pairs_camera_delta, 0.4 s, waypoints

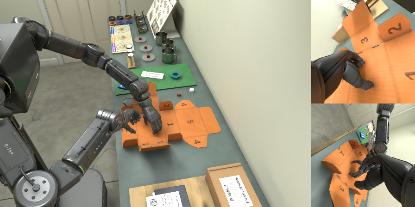R -88 92 973, 48 58 66, -11 -71 70, 34, tips 13 15 105, 17 62 105, 4 61 105, -10 62 102, -23 63 92. L -24 115 1147, 1 72 69, -60 -54 58, 55, tips 13 -5 105, 18 -72 105, 3 -71 105, -10 -74 102, -23 -74 92. Base. Camera 889, -2 -72 -69

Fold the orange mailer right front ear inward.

R: position x=-31 y=+50 z=+50 rotation rx=-1.4 ry=-0.2 rz=-3.5 grip=-9 thumb thumb_x=+0 thumb_y=+7 thumb_z=-1 index index_x=+0 index_y=-6 index_z=+0 middle middle_x=+0 middle_y=-4 middle_z=-1 ring ring_x=+0 ring_y=-4 ring_z=+0 little little_x=+0 little_y=-3 little_z=+0 | L: position x=-1 y=+9 z=+11 rotation rx=-0.3 ry=+0.1 rz=+0.2 grip=+2 thumb thumb_x=+0 thumb_y=-2 thumb_z=+1 index index_x=+0 index_y=-3 index_z=+1 middle middle_x=-1 middle_y=-7 middle_z=+2 ring ring_x=+0 ring_y=+0 ring_z=+0 little little_x=+0 little_y=-2 little_z=-1 | base forward=+0 left=+0 turn_left=+0.0
